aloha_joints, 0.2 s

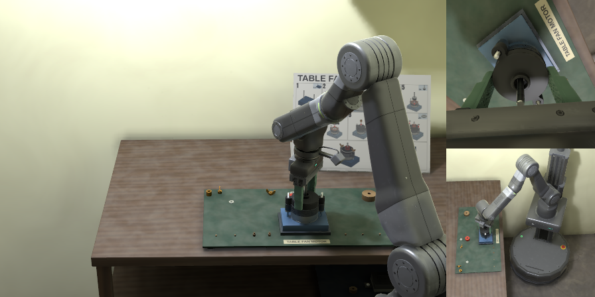R joints 38 37 89 0 54 -29, 401 -348 949, 0 0 -100, 16 99 0, 71. Torso joints 472. Camera 20 1298 1965, 31 -83 -46, -94 -35 0
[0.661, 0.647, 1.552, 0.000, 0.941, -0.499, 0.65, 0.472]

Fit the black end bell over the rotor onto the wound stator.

[0.661, 0.648, 1.552, 0.001, 0.940, -0.499, 0.75, 0.472]
